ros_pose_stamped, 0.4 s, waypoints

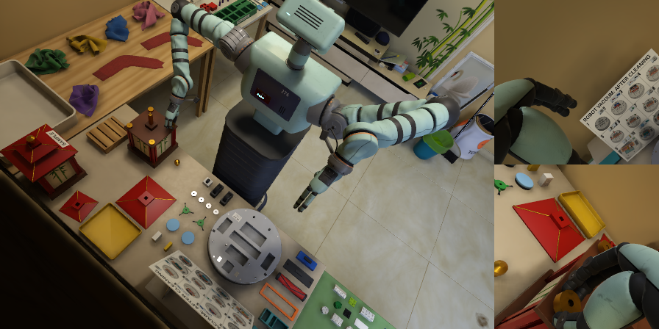R 221 -349 195, -1 1 -100, 98 18 -1, 18, tips 12 24 104, 20 53 105, 6 54 105. L 364 292 640, 1 0 -100, -100 -1 -1, 81, tips 13 10 103, 18 -89 104, 3 -90 105. Base. Camera 816 234 1320, -51 -15 -85, -59 77 22
right_pose: {position: {x: 0.2205, y: -0.3485, z: 0.1951}, orientation: {x: -0.639, y: -0.770, z: -0.001, w: 0.006}}
right_gripper: {position: 0.0178}
right_thumb: {thumb_x: 0.0123, thumb_y: 0.0235, thumb_z: 0.1042}
right_index: {index_x: 0.0203, index_y: 0.0534, index_z: 0.1049}
right_middle: {middle_x: 0.0056, middle_y: 0.0544, middle_z: 0.1049}
left_pose: {position: {x: 0.3636, y: 0.2920, z: 0.6404}, orientation: {x: -0.709, y: 0.705, z: -0.003, w: 0.002}}
left_gripper: {position: 0.0806}
left_thumb: {thumb_x: 0.0127, thumb_y: 0.0104, thumb_z: 0.1033}
left_index: {index_x: 0.0178, index_y: -0.0890, index_z: 0.1043}
left_middle: {middle_x: 0.0035, middle_y: -0.0895, middle_z: 0.1052}
base: {forward: 0.0000, left: 0.0000, turn_left: 0.000}

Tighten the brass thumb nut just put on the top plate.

right_pose: {position: {x: 0.2210, y: -0.3480, z: 0.1954}, orientation: {x: -0.859, y: -0.511, z: 0.000, w: 0.002}}
right_gripper: {position: 0.0029}
right_thumb: {thumb_x: 0.0140, thumb_y: 0.0371, thumb_z: 0.1003}
right_index: {index_x: 0.0191, index_y: 0.0483, index_z: 0.1037}
right_middle: {middle_x: 0.0053, middle_y: 0.0492, middle_z: 0.1035}
left_pose: {position: {x: 0.3639, y: 0.2930, z: 0.6405}, orientation: {x: -0.709, y: 0.705, z: -0.003, w: 0.002}}
base: {forward: 0.0000, left: -0.0001, turn_left: 0.000}
